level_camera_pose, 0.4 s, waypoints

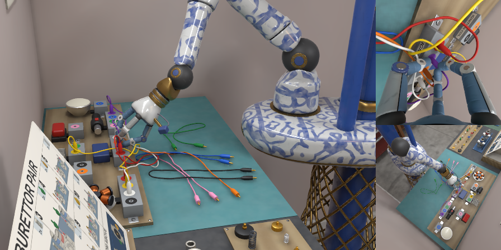R -195 581 1213, -70 69 -19, -66 -73 -19, 12, tips 0 -26 146, 8 3 140, -7 3 140. Base. Camera 1476, 0 41 91, 100 -1 0
R451645553430569481434427481012t500500500i500500500m500500500 B500500500

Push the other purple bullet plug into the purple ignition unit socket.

R451647553430569481434428481009t500501500i493499495m507498495
